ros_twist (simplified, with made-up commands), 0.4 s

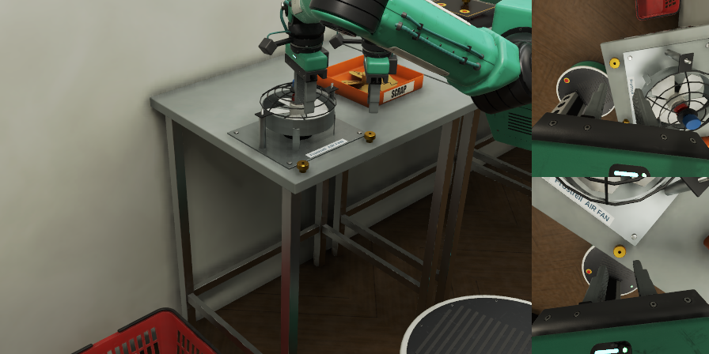R 404 120 98, 0 0 -100, 55 -83 0, 38. L 461 316 157, 0 0 -100, 85 -53 0, 40. Base. Camera -288 1439 789, 52 -68 -52, -80 -60 0

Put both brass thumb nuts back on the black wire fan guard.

right_twist: {linear: {x: 0.000, y: 0.002, z: -0.074}, angular: {x: -0.01, y: 0.01, z: 1.27}}
right_gripper: {position: 0.038}
left_twist: {linear: {x: -0.016, y: 0.024, z: -0.177}, angular: {x: 0.01, y: 0.01, z: 1.53}}
left_gripper: {position: 0.040}
cmd_vel: {linear: {x: 0.000, y: 0.000}, angular: {z: 0.000}}
